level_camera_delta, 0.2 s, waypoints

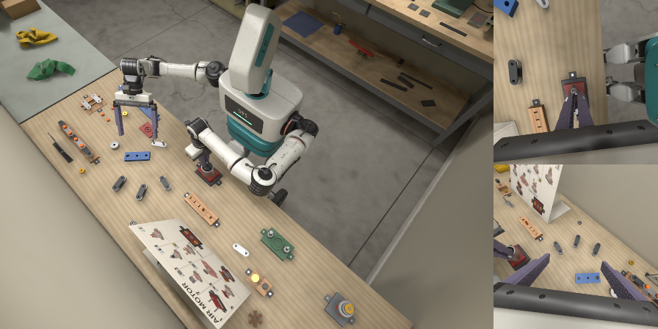R -410 928 641, -5 82 -57, -100 0 9, 128. L -150 1064 588, 0 100 0, 69 0 73, 9. Base. Camera 1151, 3 88 48, 100 -3 0

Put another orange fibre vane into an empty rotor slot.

R500500500 L500483499500499500501 B500500500
